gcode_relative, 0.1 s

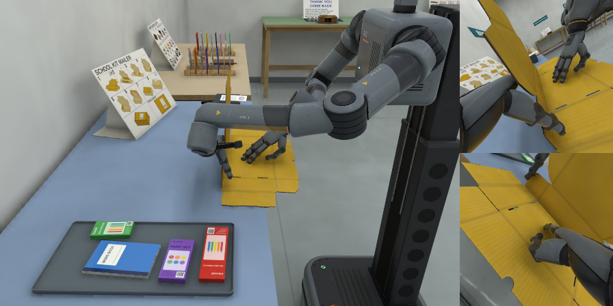R 400 3 846, -9 -2 -100, 97 22 -9, 52, tips 44 82 85, 33 143 96, 6 158 95, -22 145 96. L 587 155 909, -16 -27 -95, -7 96 -26, 96, tips 43 2 123, 33 -143 96, 6 -153 102, -22 -144 97. Base. Camera 547 1212 1470, 1 -90 -44, -100 -1 0

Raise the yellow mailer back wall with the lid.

T1 G91 G1 X0.0 Y0.0 Z0.0 A0.0 B0.0 C0.0 S36.7
T1 M100 (index) 0.0 0.9 -0.5
T2 G91 G1 X4.5 Y-3.7 Z1.0 A-0.1 B-3.6 C-1.8 S96.0
T2 M100 (index) -0.2 0.4 1.6
